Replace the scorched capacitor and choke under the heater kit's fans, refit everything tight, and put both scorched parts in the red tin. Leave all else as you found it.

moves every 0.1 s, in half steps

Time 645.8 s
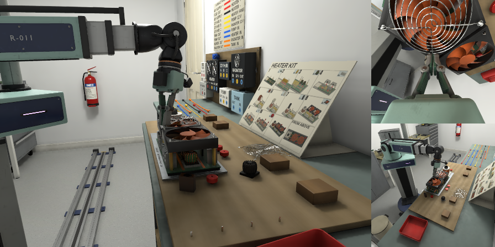C514 R486538424487597480583500444000e469483429

hold
R500500500500500502510
R500500500500500502509
hold
hold
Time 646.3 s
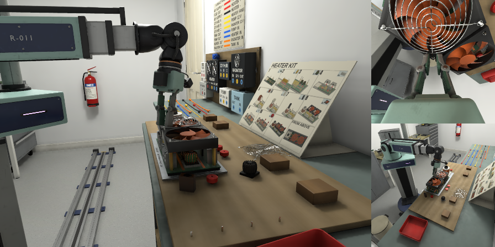C514 R486538424486597480583500444015e469483429

hold
hold
R500494500
R500480500
R510468498502500496500
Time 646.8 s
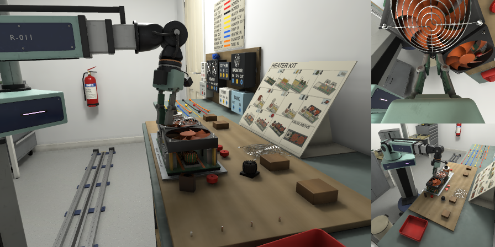C514 R486537424486597480583500444015e469482429

R528456495502500492500
R560458491502502490500
R597466486502504492500
R627482482500506494500
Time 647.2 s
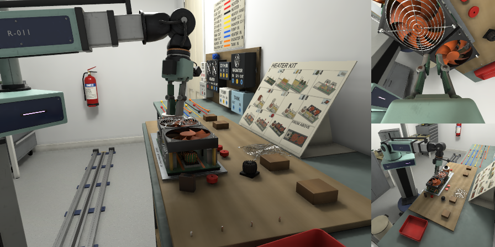C514 R496530423491598482582497443015e475476427

R645502476500506498500
R649522475
R647540475500504504500
R639558474498500504500
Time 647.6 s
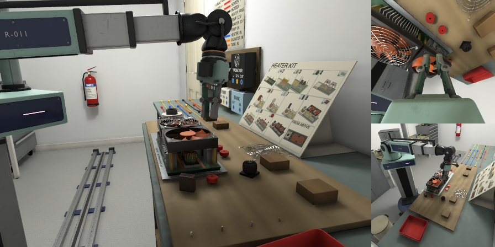C514 R519533419489598482581498441015e498478425

R633574474498498504500
R621584471498496504500
R607584473500496504500
R589574476500496504500
